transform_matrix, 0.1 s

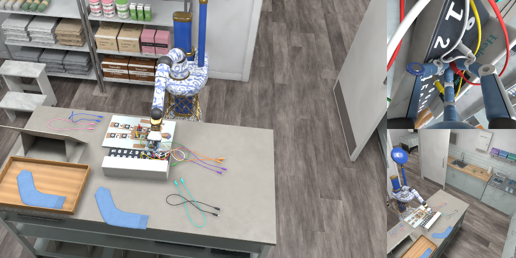R 819 -50 70, 71 0 -70, 70 -2 71, 14, tips 0 -13 145, 11 12 146, -15 2 146. Base. Camera 2036 309 1796, -64 -6 -76, -11 99 1
matrix: 0.015 0.703 0.711 0.819 1.000 -0.023 0.002 -0.050 0.018 0.711 -0.703 0.070; gripper: 0.014; thumb: 0.000 -0.013 0.145; index: 0.011 0.012 0.146; middle: -0.015 0.002 0.146
base: 0.000 0.000 0.000

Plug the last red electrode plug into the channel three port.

matrix: 0.016 0.706 0.708 0.821 1.000 -0.021 -0.003 -0.050 0.013 0.708 -0.706 0.078; gripper: 0.027; thumb: 0.000 -0.020 0.147; index: 0.021 0.010 0.148; middle: -0.017 0.010 0.146
